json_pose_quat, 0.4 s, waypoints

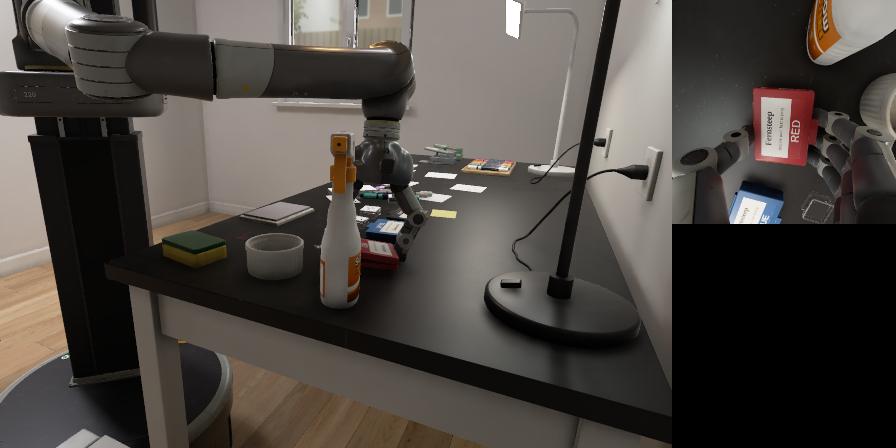R 480 509 27, 13 -10 -99, -35 -94 5, 66, tips 0 -48 176, 30 41 178, 0 41 179, -30 41 178. Camera 1090 234 262, -91 31 -29, 32 95 2
{"arm": {"position": [0.480, 0.509, 0.027], "rotation": [0.039, 0.981, -0.174, 0.072], "gripper": 0.066, "thumb": [0.000, -0.048, 0.176], "index": [0.030, 0.041, 0.178], "middle": [0.000, 0.041, 0.179], "ring": [-0.030, 0.041, 0.178]}}

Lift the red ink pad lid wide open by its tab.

{"arm": {"position": [0.480, 0.510, 0.026], "rotation": [0.047, 0.979, -0.174, 0.092], "gripper": 0.051, "thumb": [0.000, -0.037, 0.174], "index": [0.030, 0.035, 0.178], "middle": [0.000, 0.035, 0.178], "ring": [-0.030, 0.034, 0.178]}}
